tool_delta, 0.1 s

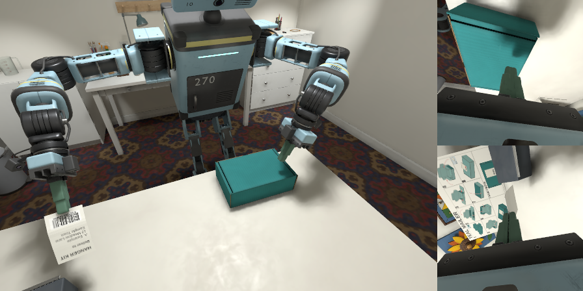R -366 390 276, 30 67 -67, -28 74 62, 0. L 203 453 508, -33 93 -13, 32 -2 -95, 0. Base. Camera 1391, -2 62 79, 100 2 0

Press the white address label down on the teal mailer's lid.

R438507493500500502500 L500500500500500500501
